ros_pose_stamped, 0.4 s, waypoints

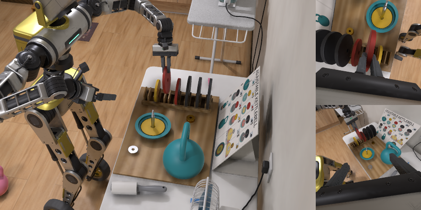R 353 -211 1186, 28 75 -60, 96 -24 13, 110. L 405 266 949, 20 -33 -92, -97 -21 -13, 12. Base. Camera 998 -1165 2204, -29 66 -69, 91 41 0
right_pose: {position: {x: 0.3529, y: -0.2107, z: 1.1855}, orientation: {x: -0.687, y: -0.572, z: -0.388, w: 0.225}}
right_gripper: {position: 0.1100}
left_pose: {position: {x: 0.4051, y: 0.2663, z: 0.9491}, orientation: {x: 0.756, y: -0.624, z: 0.184, w: 0.063}}
left_gripper: {position: 0.0117}
base: {forward: 0.0000, left: 0.0000, turn_left: 0.000}

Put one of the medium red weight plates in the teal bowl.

right_pose: {position: {x: 0.3522, y: -0.2112, z: 1.1854}, orientation: {x: -0.687, y: -0.572, z: -0.388, w: 0.225}}
left_pose: {position: {x: 0.3963, y: 0.1848, z: 0.9585}, orientation: {x: 0.669, y: -0.653, z: 0.338, w: -0.109}}
left_gripper: {position: 0.0000}
